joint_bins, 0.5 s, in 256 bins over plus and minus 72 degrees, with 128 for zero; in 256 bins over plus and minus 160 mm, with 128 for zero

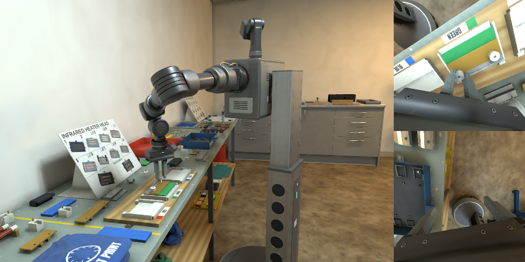R joints 112 65 -127 118 -70 0 9, 411 -443 148, 0 0 -100, -75 -66 0, 110. L joints 96 94 -123 128 -68 -17 100, 248 513 69, 0 0 -100, 36 93 0, 20. Torso joints 836. Base. Camera -497 1322 461, 56 -81 -18, -83 -56 -2

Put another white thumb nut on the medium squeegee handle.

128 128 128 128 128 128 128 255 126 127 126 126 133 126 126 28 128 128 128 128
